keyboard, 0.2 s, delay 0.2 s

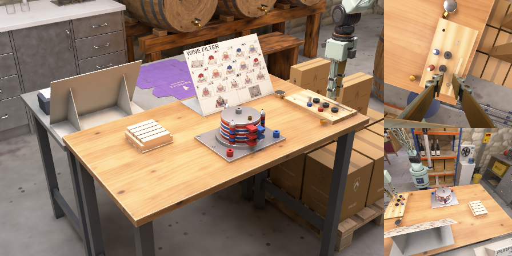R 606 825 1795, -1 100 -1, 71 2 71, 30. Camera 899, -1 48 88, 100 2 0

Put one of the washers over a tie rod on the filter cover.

> d3 f1 w1 e1 x1
